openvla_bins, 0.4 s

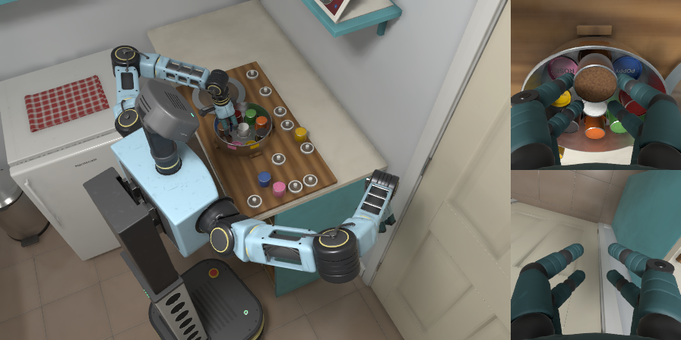R 359 154 1337, 12 52 84, -64 -61 47, 26, tips 19 -21 131, 19 21 131, -19 21 131, -19 -21 131. L -102 -169 1649, 11 55 83, -40 -74 54, 42, tips 19 28 131, 19 -29 131, -19 -23 131, -19 23 130. Base. Camera 1337, -4 -58 -81

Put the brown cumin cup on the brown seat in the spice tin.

128 128 128 128 128 128 60 128 128 128 128 128 128 128 128 128 128 128 128 130 144 150 128 128 128 61 128 128 128 128 128 128 128 128 128 128 128 128 128 128 128
